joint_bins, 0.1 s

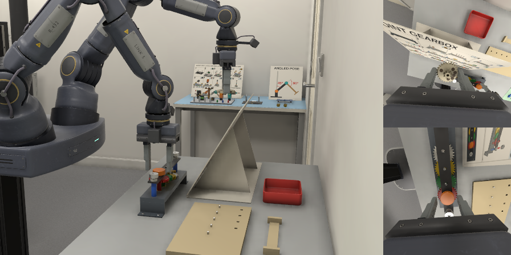R joints -24 49 -8 107 -25 34 130, 426 -68 894, 0 -1 -100, 100 1 0, 50. L joints -19 40 -21 69 -7 74 17, 568 202 1086, 0 0 -100, 22 -97 0, 53. Torso joints 580. Base. Camera 790 -1205 1257, -23 95 -21, 97 23 1

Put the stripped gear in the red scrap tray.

126 120 127 136 128 128 129 116 128 128 128 128 128 128 128 101 128 128 128 128
